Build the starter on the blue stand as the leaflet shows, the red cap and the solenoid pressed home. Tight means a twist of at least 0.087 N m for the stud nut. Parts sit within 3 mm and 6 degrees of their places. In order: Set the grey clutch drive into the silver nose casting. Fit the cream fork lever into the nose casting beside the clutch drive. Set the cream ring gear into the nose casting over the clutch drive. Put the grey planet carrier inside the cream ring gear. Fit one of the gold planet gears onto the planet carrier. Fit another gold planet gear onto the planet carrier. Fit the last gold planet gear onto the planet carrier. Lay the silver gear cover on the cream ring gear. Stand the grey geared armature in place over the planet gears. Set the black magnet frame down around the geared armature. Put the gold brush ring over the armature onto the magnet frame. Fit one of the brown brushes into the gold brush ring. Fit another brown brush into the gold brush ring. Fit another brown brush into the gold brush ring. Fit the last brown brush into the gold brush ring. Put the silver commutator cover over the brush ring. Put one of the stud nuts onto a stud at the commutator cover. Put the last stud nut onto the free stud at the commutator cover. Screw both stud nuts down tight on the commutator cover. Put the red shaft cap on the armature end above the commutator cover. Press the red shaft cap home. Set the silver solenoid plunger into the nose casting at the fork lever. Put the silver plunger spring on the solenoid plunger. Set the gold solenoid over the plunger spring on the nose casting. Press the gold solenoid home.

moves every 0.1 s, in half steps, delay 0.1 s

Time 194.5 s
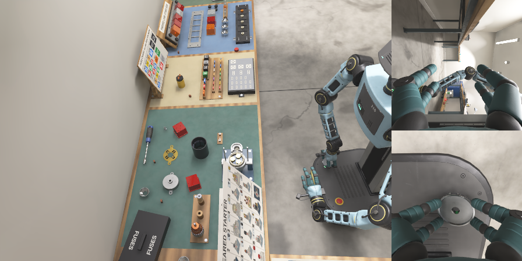C552 R643961502500600500492500600044t519470616i519530616m481530616r481469617e631842541 L586868438492500600500400500070t519543631i519457631m481457631r481543631e633810358

Rt500514494i500481493m500481492
Rm500480492r500522490
Rt500515493i500480492m500479491r500523489
hold
Rt500516492i500478491m500477490r500525488
hold
Rt500517492i500477490m500476489r500526487
Rt500518491i500476489m500475488r500527486
Rr500528485
Rt500519490i500475488m500474487r500528484
hold
Rt500520490i500473487m500472486r500530483
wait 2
R500490500t500519490i500475487m500473486r500529483
R498478500t500517492i500477490m500476489r500527486
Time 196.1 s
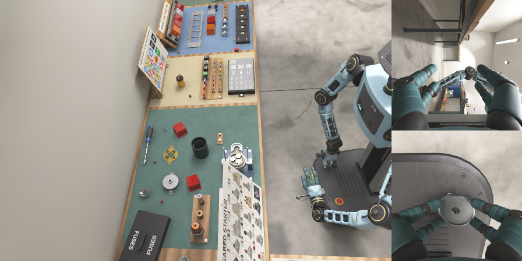C552 R643961502500600500492500600043t519469616i519529616m481530617r481469617e631842541 L586868438492500600500400500070t519543631i519457631m481457631r481543631e633810358

R494460500t500516492i500479491m500478490r500525487
R488448497498502498500t500515493i500481493m500480492r500523489
R484434497491510489500t500514493i500482493m500481492r500522489
R478426494481518482500t500514494i500483494m500482493r500522490
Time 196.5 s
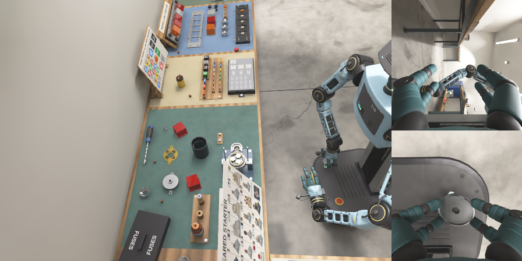C552 R642955502501600499493501600043t519469616i519529616m481530617r481469617e628840545 L586868438492500600500400500070t519543631i519457631m481457631r481543631e633810358

R474420494476526476500r500521490
R469418492472528472500i500484495m500483494r500521491e453440567
R463418487470530472500e451436558
R457420485470530470500t500513495r500520491e450434548
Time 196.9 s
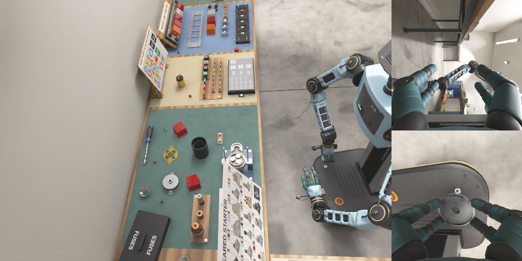C552 R639943501512598486507513599044t519469616i519529616m481530617r481469617e622832555 L586868438492500600500400500070t519543631i519457631m481457631r481543631e633810358

R453422484470530470500t500513494e457438541
R449426482470530470500e467442540
R447428482470530472500e483452539
R443430480470530472500e493460538
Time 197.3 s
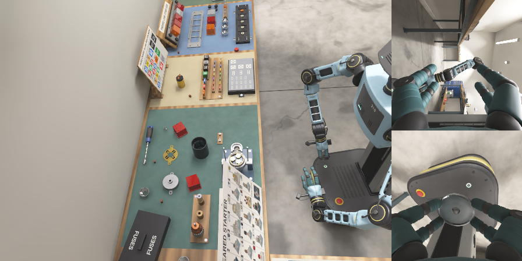C552 R632931498524592469526525593044t519469616i519530616m481530617r481469617e615822563 L586868438492500600500400500070t519543631i519457631m481457631r481543631e633810358

R441430479470532472500e505468539
R441432479470532472500
R442432477470532472500
R442432477470530472500
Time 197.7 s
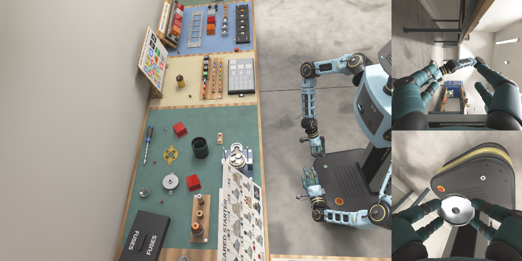C552 R623920494530582451545533583044t519469616i519530616m481530617r481469617e615817569 L586868438492500600500400500070t519543631i519457631m481457631r481543631e633810358

R444432478468530471500
R444434478468530471500
R446434478468530471500
R446434476470530472500
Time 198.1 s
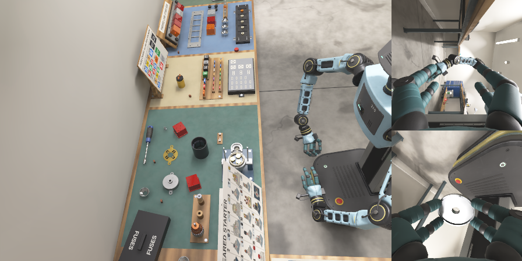C552 R614909490532567433563537568044t519469616i519530616m481530617r481469617e619816573 L586868438492500600500400500070t519543631i519457631m481457631r481543631e634810358

R446434474470530472500
R448434472470530472500
R450436468470530472500
R453436464470532472500
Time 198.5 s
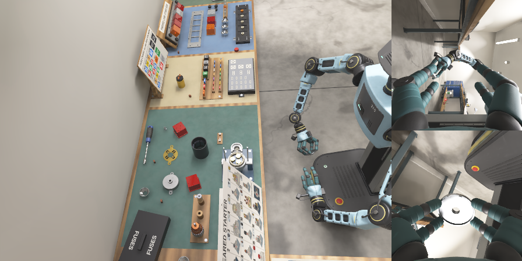C552 R605898486530551419579535551044t519469616i519530616m481530617r481469617e622817574 L586868438492500600500400500070t519543631i519457631m481457631r481543631e634810358

R455438460470532472500
R457438459470530472500
R459438455470530472500
R462440451472530472500
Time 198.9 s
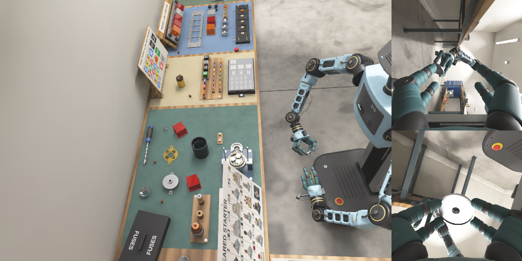C552 R598888479522533408591529531044t519469616i519530616m481530617r481469617e623819574 L586868438492500600500400500070t519543631i519457631m481457631r481543631e634810358

R464442447472530472500
R468444443472530472500
R471446438470530472500
R475450434470530472500
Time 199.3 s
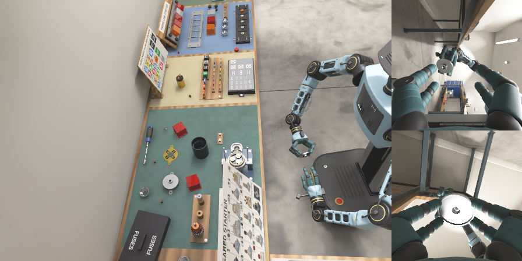C552 R592879471510516402598517512044t519469616i519530616m481530617r481469617e625823571 L586868438492500600500400500070t519543631i519457631m481457631r481543631e634810358

R478456428472530474500
R482462424476528476500
R488468425483520483500
R491474429
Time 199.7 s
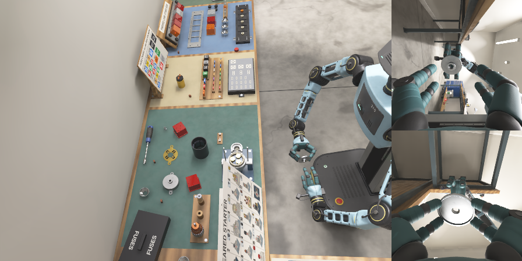C552 R587872459496501400600503496044t519469616i519530616m481530617r481469617e627829567 L586868438492500600500400500070t519543631i519457631m481457631r481543631e634810358

R495480439
R496484452498502500500
R498490470
hold
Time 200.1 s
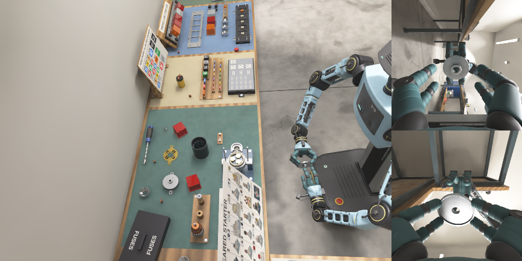C552 R586869449492498400600500492044t519469616i519530616m481530617r481469617e627832561 L586868438492500600500400500070t519543631i519457631m481457631r481543631e634810358

hold
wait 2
R502500494
R501500486e489498491
R502500478500498500500e485500485
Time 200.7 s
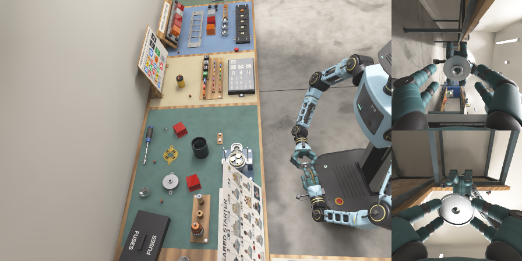C552 R586868448492498400600500492044t519469616i519530616m481530617r481469617e626833559 L586868438492500600500400500070t519543631i519457631m481457631r481543631e634810358

R502498474
R504498472
R504498472
R504498474
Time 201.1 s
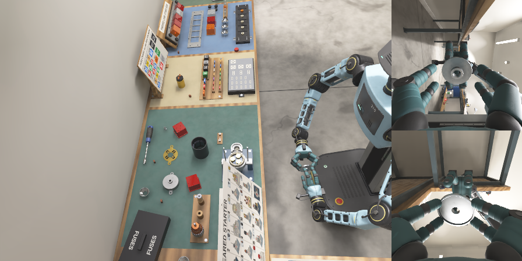C552 R586868444493498400600500493044t519469616i519530616m481530617r481469617e625833557 L586868438492500600500400500070t519543631i519457631m481457631r481543631e634810358

R504500478
R501500484
R503500488
R503498492
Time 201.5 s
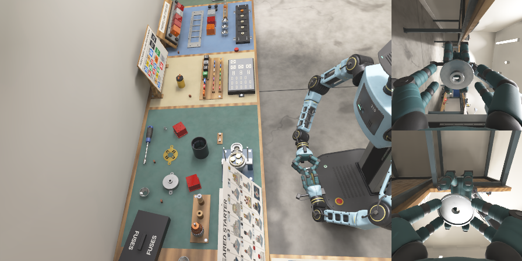C552 R587868440493498400600500493044t519469616i519530616m481530617r481469617e624834554 L586868438492500600500400500070t519543631i519457631m481457631r481543631e634810358

hold
hold
hold
hold
hold
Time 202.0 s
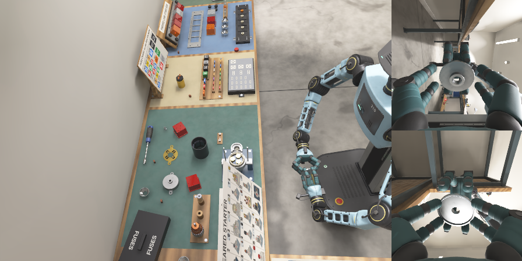C552 R587868439493498400600500493044t519469616i519530616m481530617r481469617e624834554 L586868438492500600500400500070t519543631i519457631m481457631r481543631e634810358

hold
R502498502
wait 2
Lt500495500i500506500m500506500r500494500
Ri500485495m500483494 Lt500489500i500511500m500511500r500489500
Lt500499500i500502500m500503500r500498500
Lt500494499i500510499m500511499r500489499
Lt500499500i500502500m500502500r500498500
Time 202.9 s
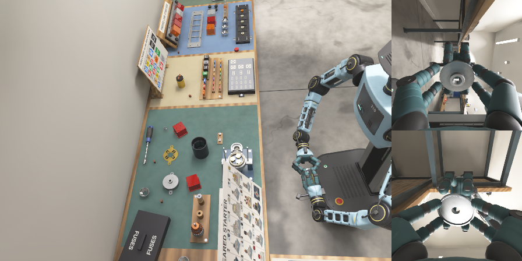C552 R587868439493498400600500493044t519470615i519530616m481530617r481469617e624834554 L586868438492500600500400500056t519536632i519464631m481464631r481537631e634810358

Lt500491499i500511499m500511499r500489499
Lt500487498i500518497m500518497r500481497
Lt500484496i500523494m500524494r500475494
Lt500486497
Lr500477494
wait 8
Lt500493499i500511498m500511498r500488498
Lt500499500i500499500m500499500r500499500
Lt500502500i500498500m500498500r500502500
Lt500504500i500496500m500496500r500504500
hold
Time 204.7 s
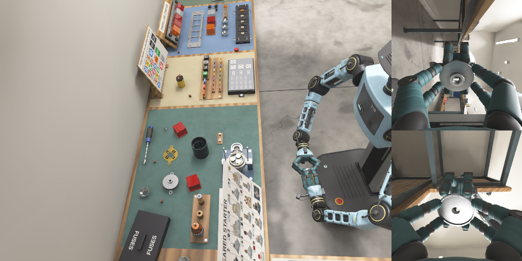C552 R587868440493498400600500493044t519470615i519530616m481530617r481469617e624834554 L586868438492500600500400500052t519534631i519466631m481466631r481535631e634810358

hold
hold
Li500498500m500499500
hold
Li500499500
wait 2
R502498498
hold
R502498496
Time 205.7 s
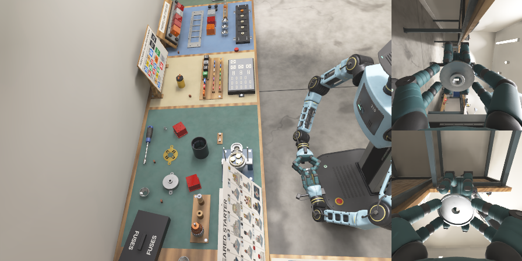C552 R587868439493498400600500493044t519470615i519530616m481530617r481469617e624834554 L586868438492500600500400500058t519537631i519463631m481463631r481537631e634810358

hold
hold
hold
Lt499495500i500505500m500505500r500495500
hold
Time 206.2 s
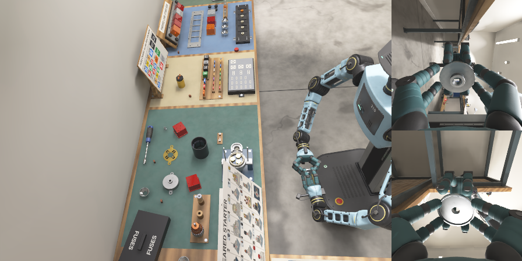C552 R587868439493498400600500493044t519470615i519530616m481530617r481469617e624834553 L586868438492500600500400500058t519537631i519463631m481463631r481538631e634810358

Li500505500r500495500
Li500504500m500505500r500495500
Lt500491499i500513498m500514498r500486498
Lt500485497i500521495m500523495r500477495
Lt500484497i500522494m500524494r500476494
Lt500485497i500521495m500523494
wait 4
Rt500507498i500492499m500491498r500511496
Rt500500499i500499500m500500499r500499500
Rt500496503i500503503m500503503r500497503
Rt500495504i500504504m500504505r500495505
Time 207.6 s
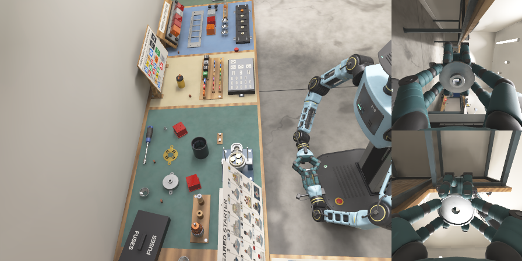C552 R587868439493498400600500493045t519469616i519530617m481531617r481469617e624834553 L586868438492500600500400500048t519533630i519468631m481468631r481534631e634810358

hold
Ri500502502m500501501
hold
hold
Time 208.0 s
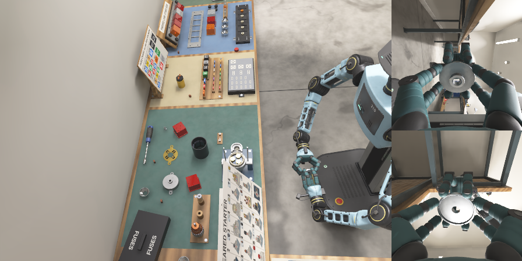C552 R587868439493498400600500493054t519464619i519535621m481534621r481464622e624834553 L587868438492500600500400500048t519533630i519468631m481468631r481534631e634810358

R501500510
R500500526
R496500550t500499501m500501500r500501499
R494500576i500502500m500502500r500499499
R493498586t500498501m500503500
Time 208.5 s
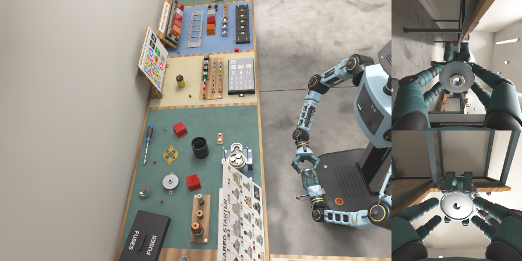C552 R587868443493498400600500493055t519464620i519535621m481534620r481464621e624834556 L586868438492500600500400500048t519533630i519468631m481468631r481534631e634810358

R496498582t500499500i500503500m500503500r500498499
R497498562
hold
hold
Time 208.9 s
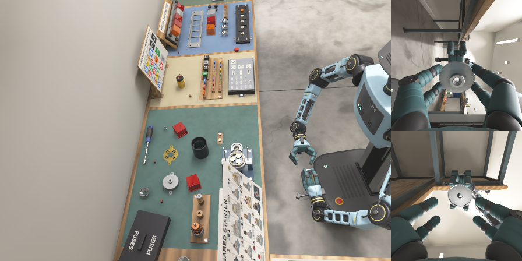C552 R586868455493498400600500493058t519462620i519537621m481537620r481463620e627830564 L586868438492500600500400500048t519533630i519468631m481468631r481534631e634810358

Rm500501500
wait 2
R500496502 L502496500
R500490502e496488500 L502488500e500490502
R500478500e496476500 L502478500e500478502
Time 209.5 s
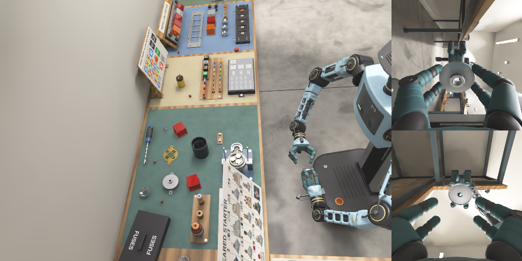C552 R586868456493498400600500493059t519462620i519537621m481538620r481462620e627830565 L586868438492500600500400500048t519533630i519468631m481468631r481534631e634810358

R502464500e496462498 L500464500e498464502
R502452500e498452500 L502452500e498454502
R502438500e498444504 L502438502e500442498
R502432500e500440504 L502432502e502438496
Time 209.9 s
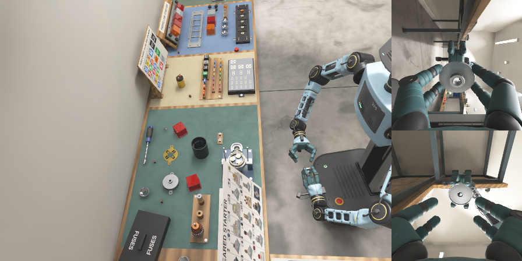C552 R585863456493498400600500493059t519462620i519537621m481538620r481462620e626825565 L586863438492500600500400500048t519533630i519468631m481468631r481534631e634805358

R502432500e500440504 L502432502e502438496
R502436502e500442502 L502436500e502442498
R502444502e500444500 L502442500e500444502
R502444502e498444498 L500444500e498444502
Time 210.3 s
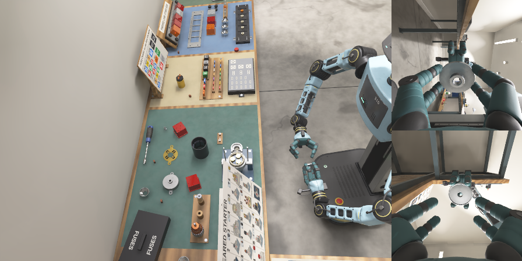C552 R585853456493498400600500493059t519462620i519537621m481538620r481462620e626815566 L587853438492500600500400500048t519533630i519468631m481468631r481534631e634795357

R502444500e498444498 L502442500e498444502
R502444500e498444498 L502444502e498444502
R502442500e498444498 L502442502e500444500
R502440500e500444500 L502442502e500444500
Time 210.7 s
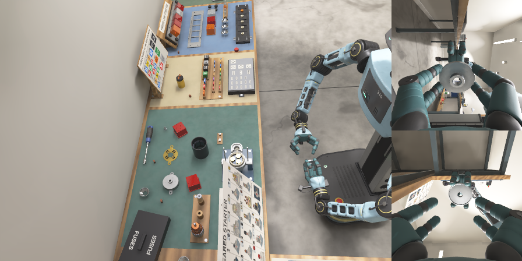C552 R585843456493498400600500493059t519462620i519537621m481538620r481462620e626804566 L587843438492500600500400500048t519533630i519468631m481468631r481534631e634784357

R502442500e500444498 L500442500e500446502
R502440502e500442500 L502440500e500442500
R502442502e498442498 L502440500e498442502
R502442500e498442498 L502442500e498442502
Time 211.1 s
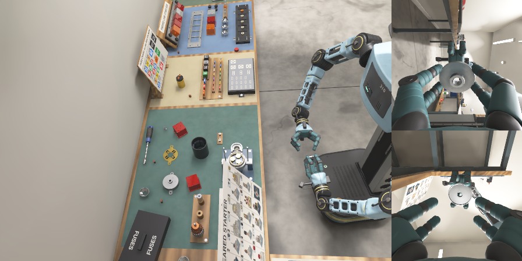C552 R586835456493498400600500493059t519462620i519537621m481538620r481462620e627797566 L586835438492500600500400500048t519533630i519468631m481468631r481534631e634777357

R502444500e498444498 L502442500e498444502
R500444500e498444498 L502444500e498446502
R500442500e500444500 L502442502e500444502
R502442502e500444498 L502442502e498444502
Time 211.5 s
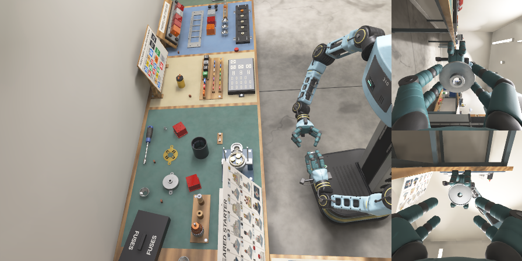C552 R586826456493498400600500493059t519462620i519537621m481538620r481462620e626788566 L586826438492500600500400500048t519533630i519468631m481468631r481534631e634768357

R502446500e500444496 L502446502e498446504
R502456502e501450492 L502456500e495452508
R502470500e499464492 L502470500e495466508
hold
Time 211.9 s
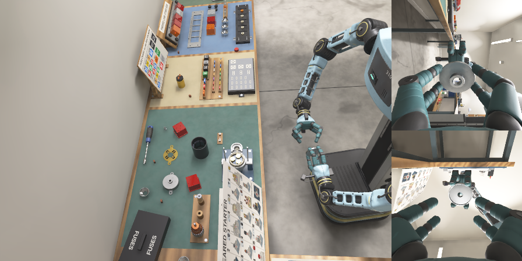C552 R585817456493498400600500493059t519462620i519537621m481538620r481462620e627779565 L587817438492500600500400500048t519533630i519468631m481468631r481534631e634760357

hold
hold
hold
R500488522510496503500 L500482500490504503500
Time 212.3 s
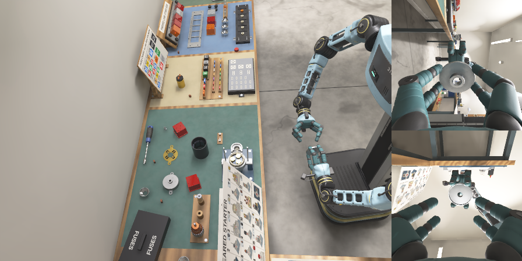C552 R585816456493498400600500493059t519462620i519537621m481538620r481462620e627777565 L587816438492500600500400500048t519533630i519468631m481468631r481534631e633757358

R496478546520494506500 L500468500479508506500
R494464578535488509500 L500452500469514512500
R492454600545484512500 L502444500463516513500
R489446615551482514500 L502438500459518515500
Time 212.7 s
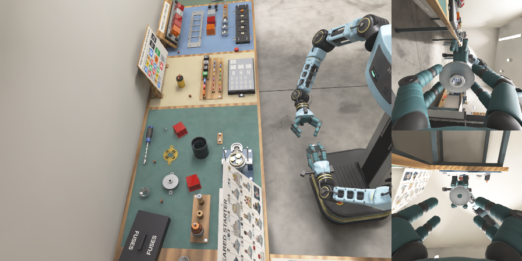C552 R585813463497509401600504497059t519462620i519537621m481538620r481462620e625771571 L586811438497510599504401510048t519533630i519468631m481468631r481534631e634752355

R486440623555480516500 L502436500457520515500
R486434625557480516500 L502434502457520517500
R484428623559480517500 L504434506455520517500
R485424621561480517500 L503436510457520517500
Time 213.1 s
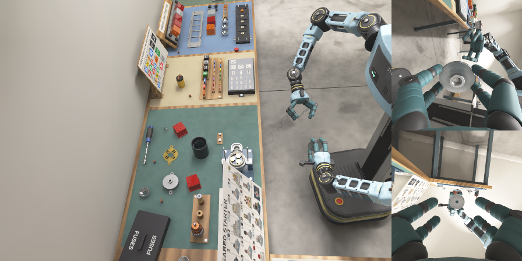C552 R583804482505538408599511509059t519462620i519538621m481538620r481462620e623749584 L587802438505534594514407533048t519533630i519468631m481468631r481534631e635741350

R485422619561480517500 L503436512457518517500e484424499
R483420617561480517500 L503438516457518515500e478426504
R481418615561480515500 L504438520455518515500e473424514
R481414613563480515500 L506440527455520515500e466424519
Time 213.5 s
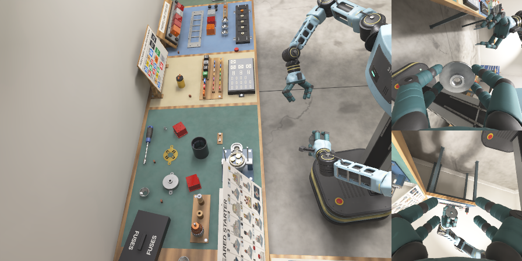C552 R581792501508566425596515524059t519462620i519538621m481538620r481462620e629734591 L587793440510556582526419552048t519533630i519468631m481468631r481534631e634729349

R481412611563480515500 L506444531455520517500e460422529
R481410609563480517500 L505446533457520517500e457418537
R481410609561480517500 L507450537457520515500
R482410607561480517500 L509450539457518515500
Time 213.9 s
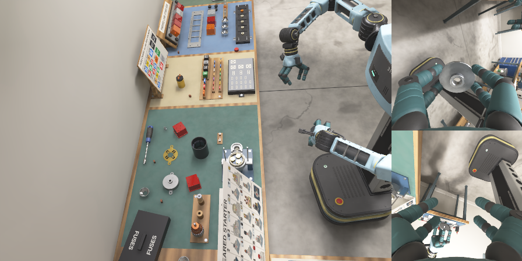C552 R577780519508587451591513538059t519462620i519538621m481538620r481462620e633727593 L588785444512575565539436567048t519533630i519468631m481468631r481534631e628717353

R484410605561480515500 L509452541455518515500
R484416599559480515500 L509454543455518517500
R487422589553482512500 L509456543455518517500
R488436573543486509500 L511456545457520517500
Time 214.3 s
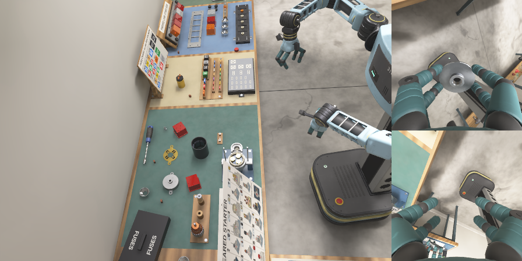C552 R574766536504598481586507551059t519462620i519538621m481538620r481462620e632724593 L588778450511590543550458575048t519533630i519468631m481468631r481534631e620703363

R494450556534490507500 L511456545457520515500
R497470534522494504500 L511458545457520515500
L511460545457518515500e483432613
L511462541461516515500
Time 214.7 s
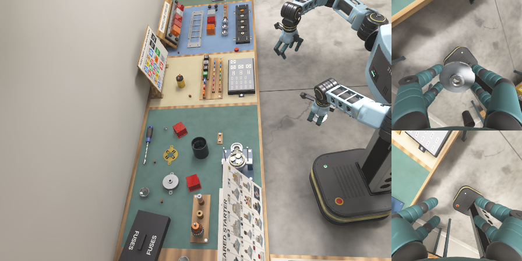C552 R573759545500600498583501556059t519462620i519538621m481538620r481462620e631722593 L589771457506598519561481577048t519533630i519468631m481468631r481534631e615691378

R502496500 L509468535467514513500
L508478523477510508500
L505488510
hold
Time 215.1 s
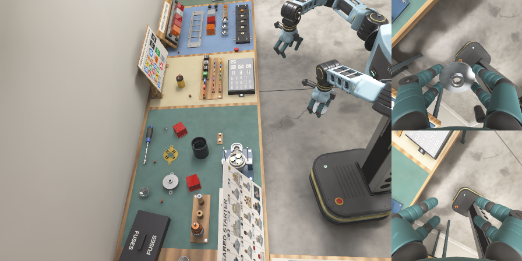C552 R573759546500600500583500556059t519462620i519538621m481538620r481462620e631722592 L590767462500600501567499574048t519533630i519468631m481468631r481534631e614682393

hold
hold
hold
hold
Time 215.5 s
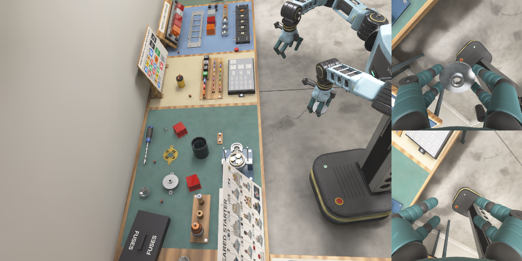C552 R573759546500600500583500556059t519462620i519538621m481538620r481462620e630722592 L590766462500600500568500574048t519533630i519468631m481468631r481534631e614682395

hold
R502500496 L502498496
hold
hold
R504498496
